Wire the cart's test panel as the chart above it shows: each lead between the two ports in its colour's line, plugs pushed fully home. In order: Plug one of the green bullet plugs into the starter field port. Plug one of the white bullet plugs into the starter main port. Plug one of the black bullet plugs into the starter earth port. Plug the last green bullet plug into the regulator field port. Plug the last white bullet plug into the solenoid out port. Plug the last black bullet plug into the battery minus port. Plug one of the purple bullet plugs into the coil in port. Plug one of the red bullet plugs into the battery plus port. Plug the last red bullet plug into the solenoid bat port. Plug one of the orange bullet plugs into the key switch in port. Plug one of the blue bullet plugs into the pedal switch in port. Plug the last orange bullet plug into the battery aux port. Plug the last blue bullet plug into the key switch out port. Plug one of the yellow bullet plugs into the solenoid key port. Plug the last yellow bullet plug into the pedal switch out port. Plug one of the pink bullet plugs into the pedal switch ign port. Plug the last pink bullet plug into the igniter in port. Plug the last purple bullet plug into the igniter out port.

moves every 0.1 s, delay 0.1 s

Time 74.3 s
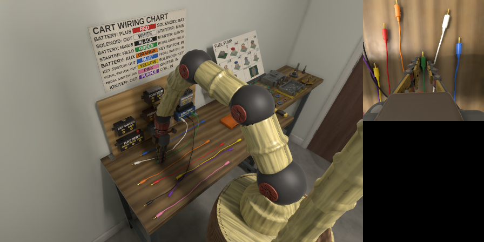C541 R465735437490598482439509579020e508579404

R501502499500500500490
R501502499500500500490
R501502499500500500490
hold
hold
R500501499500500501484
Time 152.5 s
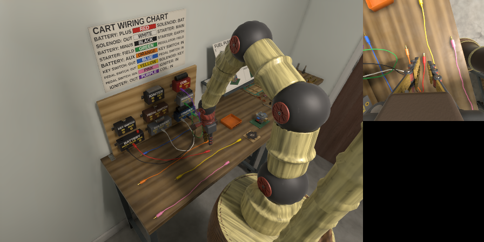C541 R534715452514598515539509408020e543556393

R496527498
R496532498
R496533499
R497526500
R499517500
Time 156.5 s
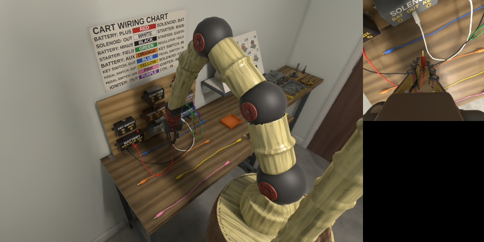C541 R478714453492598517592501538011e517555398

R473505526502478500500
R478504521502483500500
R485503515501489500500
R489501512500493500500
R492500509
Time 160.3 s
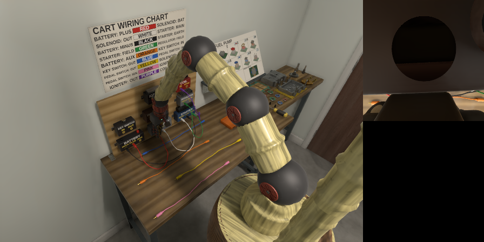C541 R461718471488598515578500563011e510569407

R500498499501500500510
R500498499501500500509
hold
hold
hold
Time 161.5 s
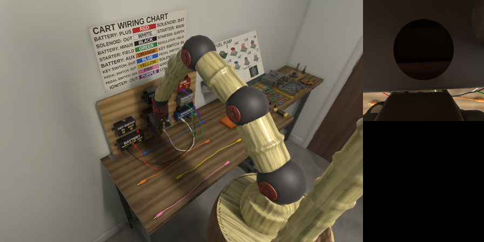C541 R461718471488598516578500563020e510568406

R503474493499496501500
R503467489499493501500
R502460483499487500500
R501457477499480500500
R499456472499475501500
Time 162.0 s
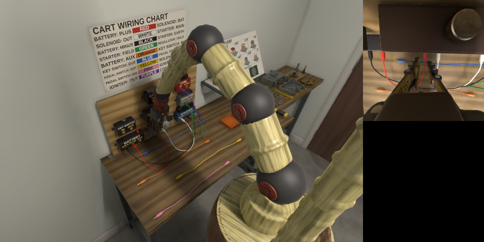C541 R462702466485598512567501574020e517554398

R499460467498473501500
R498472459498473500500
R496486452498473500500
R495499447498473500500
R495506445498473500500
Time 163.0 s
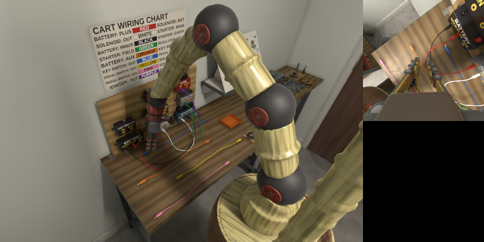C541 R456695417483598489474506596020e513545380

R477534474498476500500
R481529480498481500500
R486522485499485500500
R492513490500490501500
R496507494500494501500
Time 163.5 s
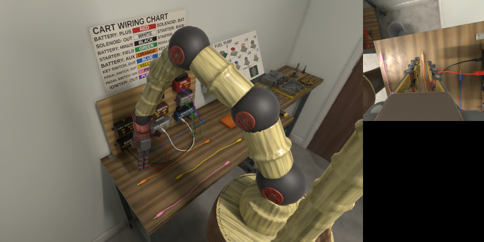C541 R445712405490598482440509579020e500556381

R499502497
hold
R501499501500500500500
hold
hold
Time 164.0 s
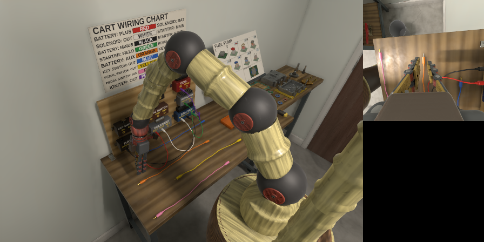C541 R444713404490598481438509578020e499558381

hold
hold
R503498500
R503498501
hold
hold
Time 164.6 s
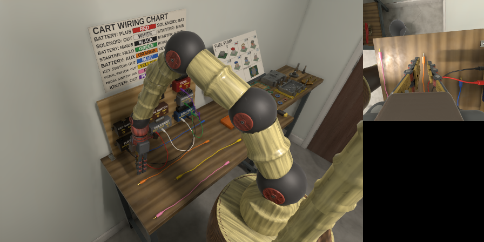C541 R445713404490598481438509578020e499557382

hold
R502503500
R503509500
R505519500
R506527500
R507532499
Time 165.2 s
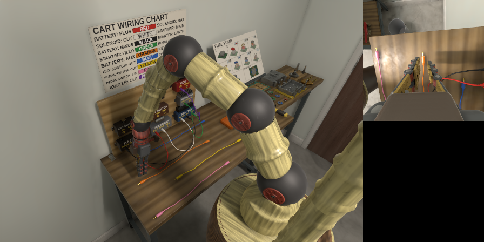C541 R446721404491598481438509578020e497563384

R507533499
R505526499
R504518499
R503510499
R502506500
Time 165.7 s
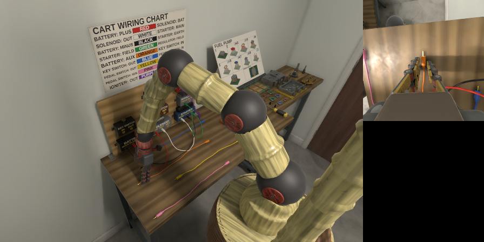C541 R448735404491598481438509578020e493572388

R501502500
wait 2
R502501499500500500490
R502501499500500500490
R502501499499500500490
hold
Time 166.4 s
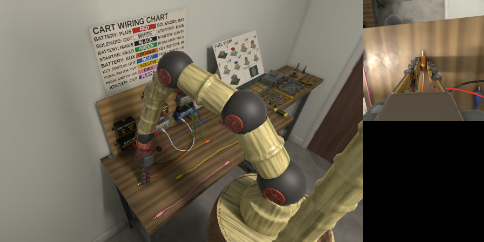C541 R448735404490598482438508578020e493573388

hold
R502501499500500500483
hold
hold
hold
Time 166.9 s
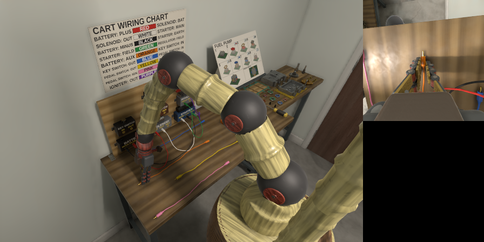C541 R448735404491598481438509578012e492573388

hold
hold
hold
hold
hold
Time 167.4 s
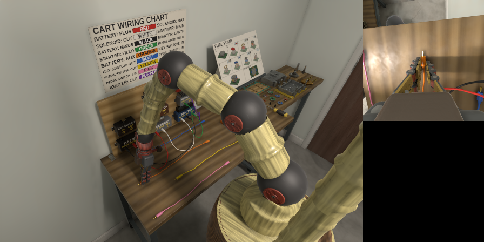C541 R448735404491598481438509578011e492573388

R500494501
R499487501
R498474499500502501500
R494463496500505501500
R487456489500509500500
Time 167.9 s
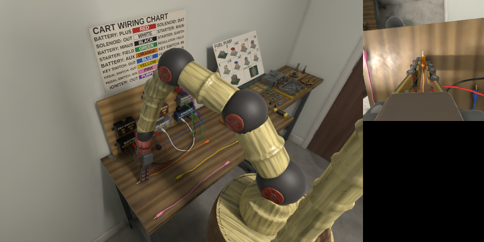C541 R446728404489598482440508580011e496566385

R480456481500514500500
R472462475501517500500
R465471472501518500500
R462484469500518501500
R459494467500518501500
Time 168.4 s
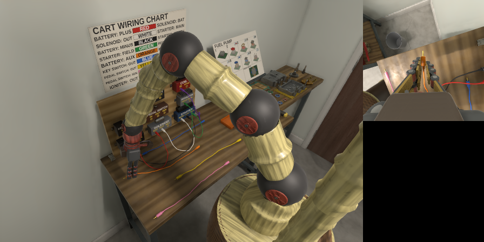C541 R429708390484598488468506594011e495554369

R459500466500518501500
R460500468501519501500
R470494482501522502500
R483486499501525502500
R503479522500523501500
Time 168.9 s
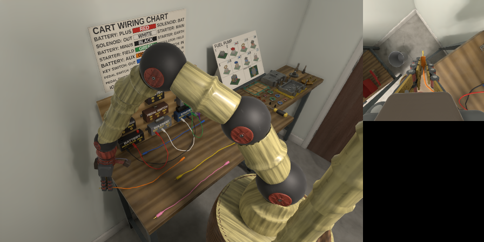C541 R412708377481598496501504600011e487556359

R519475538500520500500
R526474545501518500500
R526475545502518500500
R525476544501517499500
R525476543501517499500
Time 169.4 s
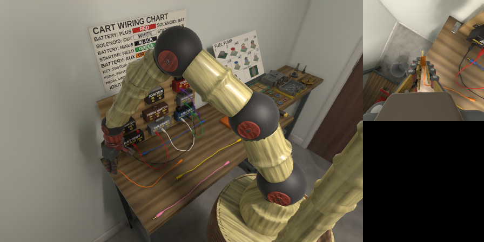C541 R422694400480598505540504592011e499547365

R526476544501517499500
R527477544502517499500
R524479545501517498500
R519483544501517498500
R506497537501516499500
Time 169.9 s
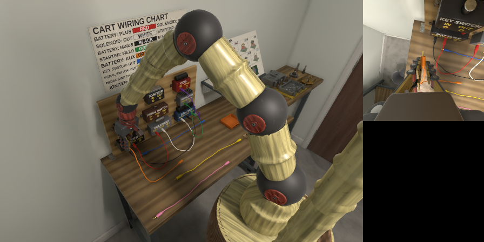C541 R434683424485598511567502574011e508543372

R494510528501513499500
R489513519501508499500
R490508513501504500500
R494503509
R497500506
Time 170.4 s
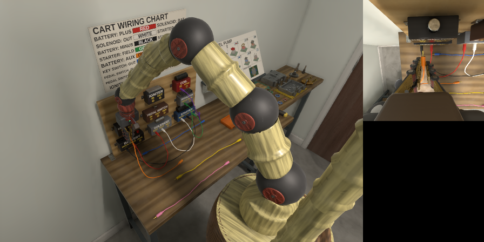C541 R429688434488598514577500564011e502549378

R499499504
hold
hold
hold
R500499501501501500500
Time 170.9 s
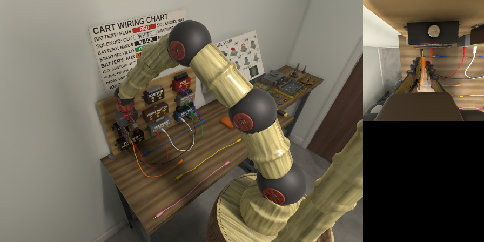C541 R428689435487598515577500564011e502550378

R499499502501502500500
R499499503
R498499504
R498498505
R498498506
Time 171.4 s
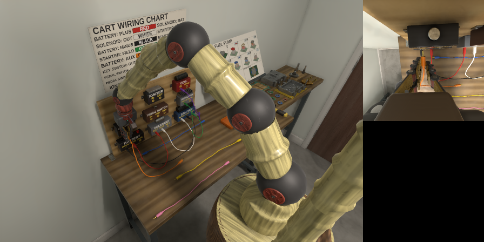C541 R427689437488598516578500563011e501552379

R497498506
R497498505
hold
R500498502
hold
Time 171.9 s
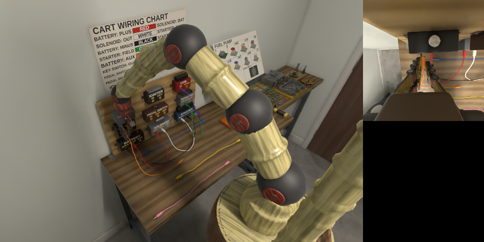C541 R425689439488598515578499563011e500553380

hold
R498498505501500501500
R496498508
R495498509502500502500
R494498510
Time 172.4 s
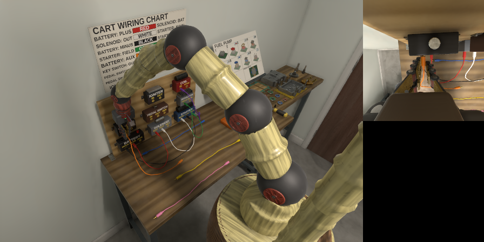C541 R424689440488598516578499563011e499554381

R493498511502500502500
R493497511502500502500
R493497511
hold
R497497506502500502500
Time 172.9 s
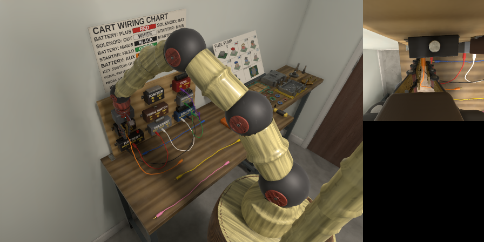C541 R424689441488598515577499563011e498556382

R500498502501500501500
R501498501
hold
R501498501
hold
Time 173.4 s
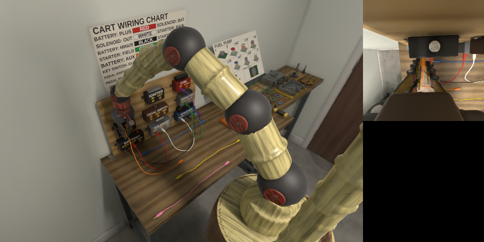C541 R424689441488598515577499564011e499555381

R501498501500500501510
R501498501500500501509
hold
hold
hold
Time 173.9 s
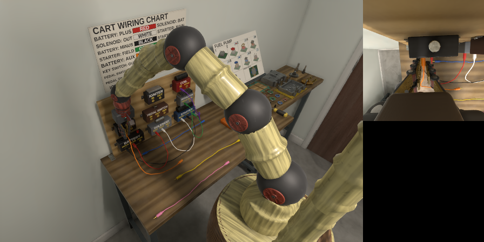C541 R424689441488598515577500564012e499554381

hold
hold
hold
R503493499
R504486498
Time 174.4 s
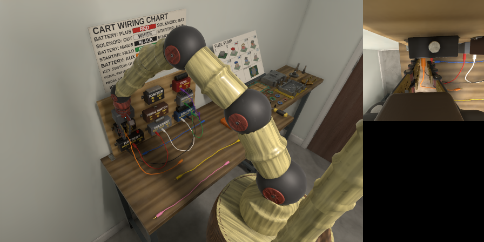C541 R424689441487598515577500564020e499554381

R508475494500497499500
R512468490500493499500
R518462485500486499500
R524461481500480499500
R526460480500476499500
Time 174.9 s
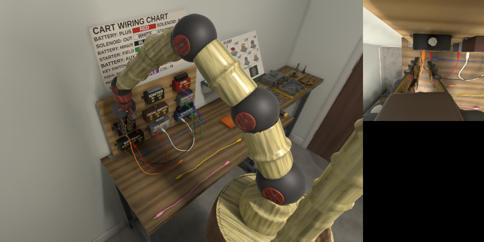C541 R431672435485598514563499577020e510541374

R525463482500474499500
R520479493500473499500
R514498506500473499500
R506520521499473499500
R500535531499474499500
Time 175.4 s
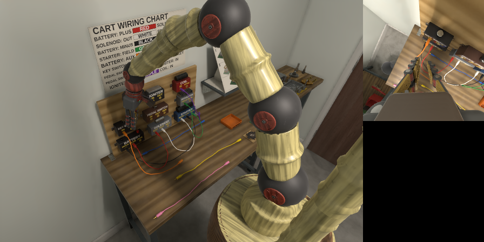C541 R439664432481598507524498597020e517537374

R500543534500474499500
R502543530501474500500
R507545522502474501500
R511547514502474501500
R513548509501475501500
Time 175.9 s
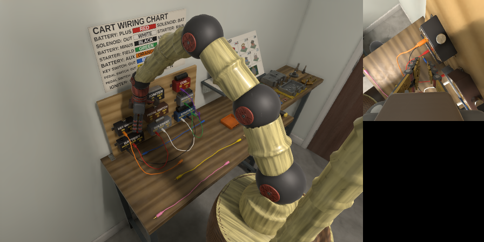C541 R440691448481598496470498595020e509554392

R512546507501477501500
R510539505501481500500
R508530503501484500500
R506519502501489501500
R505510500501494501500
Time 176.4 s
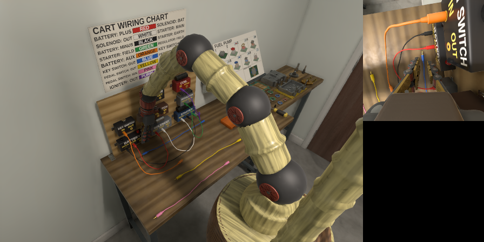C541 R445710451483598491442497581020e506568401

R503503499
hold
hold
hold
hold
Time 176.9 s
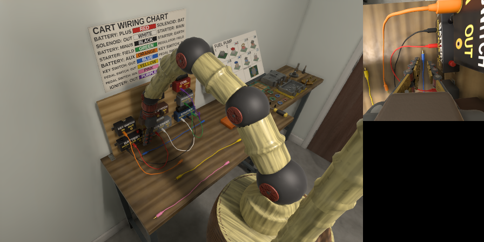C541 R445712451482598491439496579020e506568402

hold
R500498499
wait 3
R501503499
R501509498501500499500
R500519497
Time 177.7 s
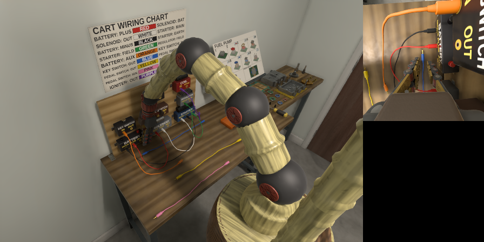C541 R445714451483598491439496579020e505570402

R499527498502500500500
R499532498502500500500
R499532498502500499500
R500526499
R501518499
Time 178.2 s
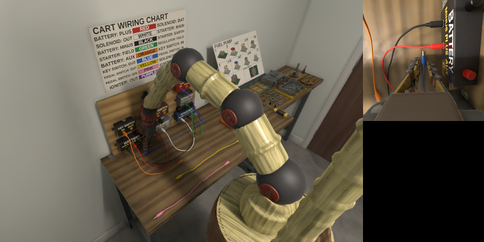C541 R444730451485599494439496579020e500581405

R501511499
R501506499
R500502500
hold
hold
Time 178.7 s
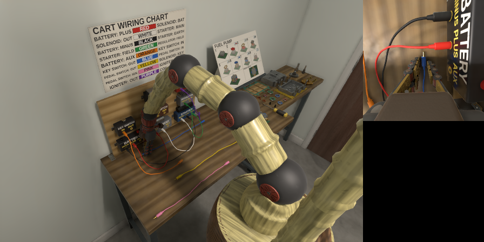C541 R444734451485599494439495579020e500583406

R501501500500500501479
hold
hold
hold
hold
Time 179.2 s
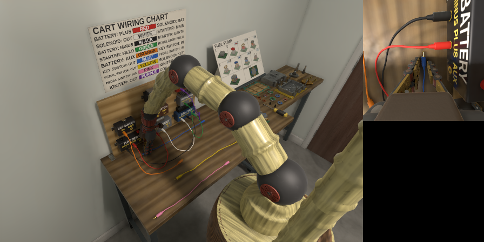C541 R444734451484599494439495579019e500584406

hold
hold
hold
hold
hold
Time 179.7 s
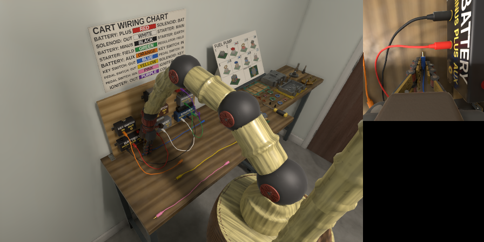C541 R444735451484599494439495579011e500584406

hold
hold
R500495499
R501488499
R502475498
R504463497
